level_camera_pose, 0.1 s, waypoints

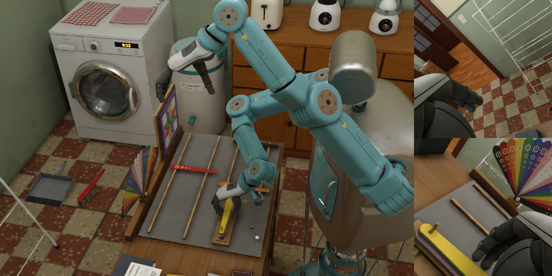R 21 1162 1019, -4 100 0, -98 -4 21, 27, tips 15 26 124, 24 68 125, 6 68 126. L -72 589 892, 0 100 0, 99 0 12, 96, tips 15 12 123, 21 -106 124, 4 -106 125. Base. Camera 1225, -3 63 77, 100 4 0
R505791505496600500402496521027t500500500i500500500m500500500 L482647473500600500599500512096t500500500i500500500m500500500 B500500500

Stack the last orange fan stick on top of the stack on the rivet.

R506785507496600500402496521026
